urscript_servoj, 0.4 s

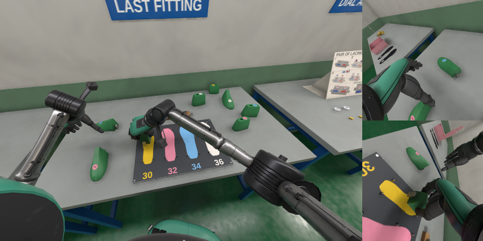R joints 58 -5 -67 78 58 -62 -50, 420 253 928, 36 15 -92, -36 93 1, 38, tips 15 19 124, 21 72 126, 4 72 125, -13 66 122, -28 67 110. L joints -2 41 19 128 8 -113 84, 379 471 980, 21 -1 -98, -7 -100 -1, 96, tips 15 12 123, 21 -106 124, 4 -106 125, -13 -107 122, -28 -104 102. Torso joints 295. Base. Camera 116 17 1354, 70 15 -69, 19 -98 -1
servoj([1.0134, -0.0944, -1.1714, 1.3596, 1.0177, -1.0754, -0.8665]) # right
rq_move(153) # right
set_thumb([0.015, 0.019, 0.124]) # right
set_index([0.021, 0.072, 0.126]) # right
set_middle([0.004, 0.072, 0.125]) # right
set_ring([-0.013, 0.066, 0.122]) # right
set_little([-0.028, 0.067, 0.110]) # right
servoj([-0.0318, 0.7134, 0.3335, 2.2416, 0.1461, -1.9705, 1.4622]) # left
rq_move(0) # left
set_thumb([0.015, 0.012, 0.123]) # left
set_index([0.021, -0.106, 0.124]) # left
set_middle([0.004, -0.106, 0.125]) # left
set_ring([-0.013, -0.107, 0.122]) # left
set_little([-0.028, -0.104, 0.102]) # left
set_torso([0.295])
set_base([0.000, 0.000, 0.0000])

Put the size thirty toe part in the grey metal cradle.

servoj([1.0138, -0.0688, -1.2081, 1.3605, 1.0421, -1.0242, -0.8814]) # right
rq_move(192) # right
set_thumb([0.016, 0.049, 0.115]) # right
set_index([0.020, 0.053, 0.120]) # right
set_middle([0.004, 0.061, 0.122]) # right
set_ring([-0.012, 0.063, 0.121]) # right
servoj([-0.0325, 0.7131, 0.3323, 2.2416, 0.1450, -1.9699, 1.4630]) # left
